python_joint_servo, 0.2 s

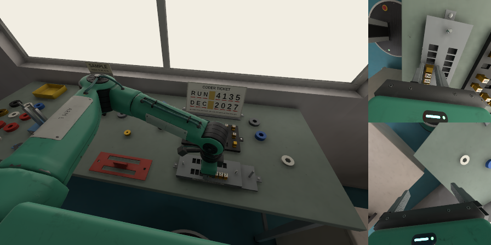R joints 99 91 -83 110 -85 106 -124, 429 -549 231, -1 -1 -100, 58 81 -1, 110. L joints 87 15 -101 118 81 -81 13, 395 -29 40, 0 0 -100, 100 -1 0, 30. Torso joints 627. Base. Camera 134 11 569, 69 12 -72, 17 -99 0
right.servo_j([1.733, 1.582, -1.447, 1.924, -1.478, 1.843, -2.166])
right.gripper.move(0.110)
left.servo_j([1.510, 0.256, -1.760, 2.054, 1.422, -1.417, 0.232])
left.gripper.move(0.030)
torso.move(0.627)
base.move(0.000, 0.000, 0.000)

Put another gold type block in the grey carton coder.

left.servo_j([1.540, 0.264, -1.726, 2.057, 1.467, -1.440, 0.220])
